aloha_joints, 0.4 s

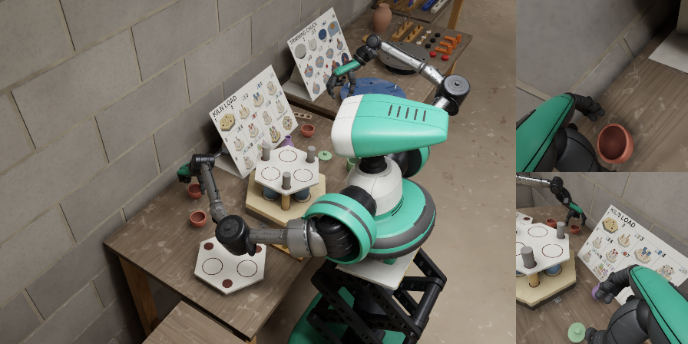R joints 69 111 -44 102 139 -79 -26, 375 -423 299, -17 30 -94, 86 50 0, 42, tips 15 18 125, 23 75 126, 6 75 125, -10 40 66, -21 39 59. L joints 80 24 -67 68 51 -61 28, 696 87 64, -1 0 -100, -97 26 1, 83, tips 15 2 124, 24 -96 126, 6 -96 125, -10 -40 66, -21 -39 59. Torso joints 187. Base. Camera -230 993 1322, 42 -60 -68, -82 -57 -1
[1.392, 0.414, -1.178, 1.180, 0.884, -1.072, 0.485, 0.86, 0.015, 0.002, 0.124, 0.024, -0.096, 0.126, 0.006, -0.096, 0.125, -0.010, -0.040, 0.066, -0.021, -0.039, 0.059, 1.197, 1.929, -0.771, 1.777, 2.422, -1.376, -0.453, 0.44, 0.015, 0.018, 0.125, 0.023, 0.075, 0.126, 0.006, 0.075, 0.125, -0.010, 0.040, 0.066, -0.021, 0.039, 0.059, 0.187, 0.000, 0.000, 0.000]

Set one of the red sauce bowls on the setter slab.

[1.354, 0.399, -1.186, 1.148, 0.859, -1.022, 0.484, 0.69, 0.015, -0.007, 0.124, 0.024, -0.088, 0.125, 0.006, -0.087, 0.125, -0.010, -0.040, 0.065, -0.021, -0.039, 0.059, 1.197, 1.929, -0.771, 1.777, 2.422, -1.376, -0.452, 0.44, 0.015, 0.018, 0.125, 0.023, 0.075, 0.126, 0.006, 0.075, 0.125, -0.010, 0.040, 0.065, -0.021, 0.039, 0.059, 0.187, 0.000, 0.000, 0.000]
